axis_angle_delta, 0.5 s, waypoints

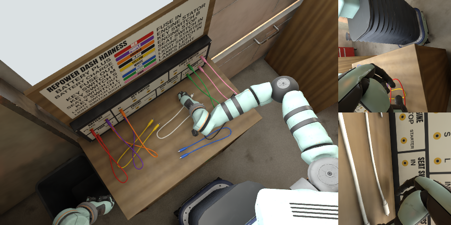R 577 -153 20, 30 -54 -79, 94 31 14, 43, tips 13 0 103, 12 75 101, 6 36 62. L 445 344 144, 60 3 -80, 52 74 42, 10, tips 14 -23 90, 14 -56 91, 5 -36 63. Base. Camera 302 155 1075, 25 -18 -95, -59 -81 0

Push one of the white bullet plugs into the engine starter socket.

right position: 0.2 -0.2 0.2; rotation: -0.29 0.96 0.00 3.4; gripper: 1.6; thumb: 0.1 2.0 -1.2; index: 0.2 -1.6 -0.9; middle: 0.0 0.1 -0.1
left position: 0.0 0.0 0.0; rotation: 0.33 -0.95 0.00 0.1; thumb: 0.0 0.0 0.0; index: -0.1 0.0 0.0; middle: 0.0 0.0 0.0
base: 0.0 0.0 0.0
